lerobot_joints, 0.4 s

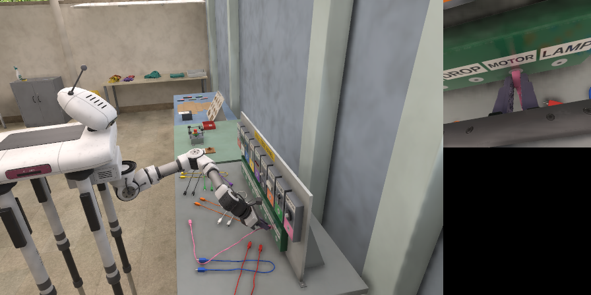R joints -14 99 94 102 127 79 -87, 802 -329 72, 70 -9 -70, -13 -99 0, 13. Torso joints 565. Base. Camera 375 -1157 879, 26 87 -42, 95 -30 -4
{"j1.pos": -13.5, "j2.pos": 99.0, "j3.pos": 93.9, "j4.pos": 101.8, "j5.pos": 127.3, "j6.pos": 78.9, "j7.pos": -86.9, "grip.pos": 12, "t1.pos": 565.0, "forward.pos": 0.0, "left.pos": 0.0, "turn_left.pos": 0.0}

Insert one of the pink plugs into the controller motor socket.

{"j1.pos": -13.5, "j2.pos": 99.1, "j3.pos": 93.9, "j4.pos": 101.8, "j5.pos": 127.3, "j6.pos": 79.2, "j7.pos": -87.2, "grip.pos": 27, "t1.pos": 565.0, "forward.pos": 0.0, "left.pos": 0.0, "turn_left.pos": 0.0}
